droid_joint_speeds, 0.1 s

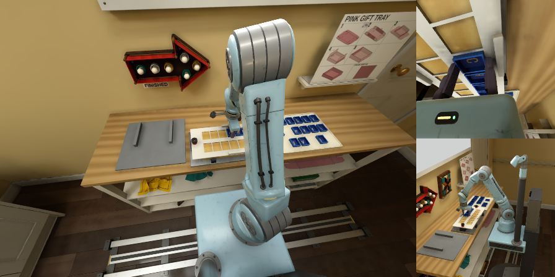R joints -20 25 -25 122 7 42 62, 472 -3 66, 0 0 -100, 100 0 0, 49. Torso joints 495. Base. Camera 13 175 614, 59 -8 -80, -13 -99 0

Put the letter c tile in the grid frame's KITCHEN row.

[0.00, 0.00, 0.00, 0.00, 0.00, 0.00, 0.00, 0.18, 0.000, 0.000, 0.000, 0.00]
